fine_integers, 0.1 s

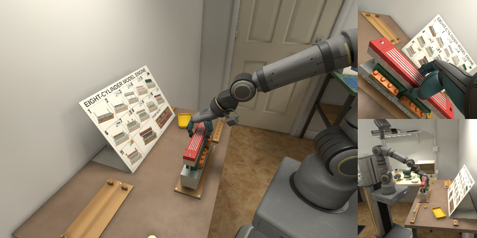R 410 131 142, 0 0 -100, 94 35 0, 28, tips 13 19 104, 20 60 105, 6 60 105. Base. Camera 151 532 521, 55 -63 -54, -76 -65 -1
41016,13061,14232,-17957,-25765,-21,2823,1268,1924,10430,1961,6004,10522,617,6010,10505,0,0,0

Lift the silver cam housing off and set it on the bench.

40952,13038,15661,-17960,-25765,-30,1329,1470,4501,9520,1884,4726,10114,523,4632,9987,-13,-10,-3
